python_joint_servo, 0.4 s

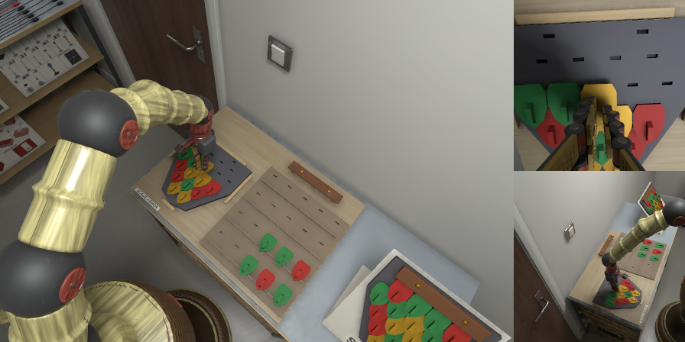R joints -23 32 30 80 4 44 20, 572 250 63, -12 0 -99, 0 -100 0, 7. Torso joints 254. Base. Camera 284 -223 1042, 36 29 -89, 65 -76 2
arm.servo_j([-0.410, 0.560, 0.518, 1.404, 0.067, 0.768, 0.355])
arm.gripper.move(0.007)
torso.move(0.254)
base.move(0.000, 0.000, 0.000)

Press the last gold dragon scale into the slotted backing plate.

arm.servo_j([-0.409, 0.585, 0.518, 1.388, 0.066, 0.770, 0.355])
arm.gripper.move(0.000)
